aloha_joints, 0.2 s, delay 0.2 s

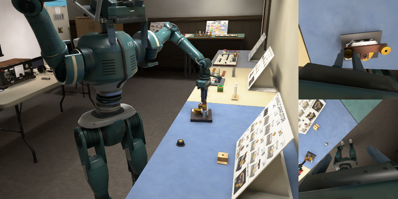R joints 152 27 -121 89 -38 96 -130, 393 -138 510, 0 0 -100, 0 -100 0, 110. L joints 66 122 -104 116 -93 54 -166, 156 547 93, 1 -1 -100, 35 -94 1, 25. Torso joints 498. Base. Camera 1083 -634 631, -73 60 -34, 65 76 -4
[1.160, 2.124, -1.809, 2.021, -1.618, 0.938, -2.902, 0.23, 2.653, 0.474, -2.112, 1.560, -0.661, 1.684, -2.275, 1.00, 0.498, 0.000, 0.000, 0.000]

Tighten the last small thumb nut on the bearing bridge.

[1.159, 2.123, -1.811, 2.022, -1.620, 0.936, -2.900, 0.33, 2.653, 0.475, -2.112, 1.560, -0.661, 1.684, -2.275, 1.00, 0.497, 0.000, 0.000, 0.000]
